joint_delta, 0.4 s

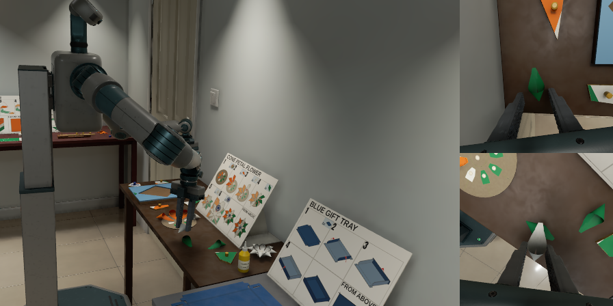R joints 49 67 -86 122 -120 77 26, 380 -382 73, -10 -7 -99, 55 -84 0, 35. L joints 33 31 -33 85 39 -95 126, 638 322 59, 9 2 -100, -98 -19 -9, 47. Torso joints 833. Camera -122 -1799 758, 42 87 -25, 91 -41 7

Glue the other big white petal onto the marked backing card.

R462365529546468590843497
